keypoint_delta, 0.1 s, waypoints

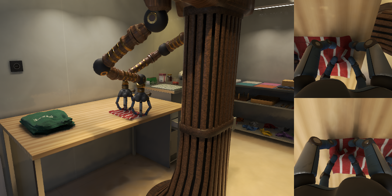R -191 499 1786, 0 100 0, 2 0 -100, 62, tips 0 -40 179, 37 0 179, 0 42 179, -43 1 179. L -49 500 1633, 0 100 1, 100 0 2, 60, tips 0 39 179, 40 -2 178, 1 -40 179, -41 0 179. Base. Camera 1319, 0 22 98, 100 0 0

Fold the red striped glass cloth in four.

R500502503502500505502500496t500500499i503500500m500502500r493497502 L504504499519499499483500499t500508501i514505502m499490501r495501501 B500500500
